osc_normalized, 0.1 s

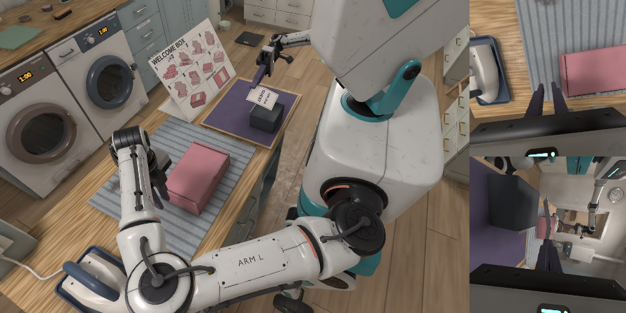R 431 -361 148, 9 96 -26, 2 26 97, 0. L 498 230 142, 0 0 -100, -5 -100 0, 20. Base. Camera 159 460 791, 25 -56 -79, -92 -38 -2

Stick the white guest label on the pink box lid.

[0.042, 0.121, 0.008, 0.037, -0.014, 0.006, 1.00, 0.000, 0.000, 0.000, 0.000, 0.000, 0.000, 0.69, 0.000, 0.000, 0.000]
